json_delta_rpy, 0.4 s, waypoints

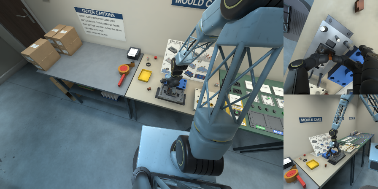R 537 56 38, 0 -1 -100, 94 35 0, 7, tips 0 -18 157, 30 95 176, 0 13 160, -30 97 176. Base. Camera 7 213 788, 51 7 -86, 14 -99 0

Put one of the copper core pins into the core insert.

{"arm": {"position": {"x": -0.4, "y": -0.1, "z": 2.5}, "grip": 0.06, "thumb": {"thumb_x": 0.0, "thumb_y": -0.5, "thumb_z": 0.5}, "index": {"index_x": 0.0, "index_y": -0.3, "index_z": 0.1}, "middle": {"middle_x": 0.0, "middle_y": 1.2, "middle_z": 0.0}, "ring": {"ring_x": 0.0, "ring_y": -0.1, "ring_z": 0.1}}}
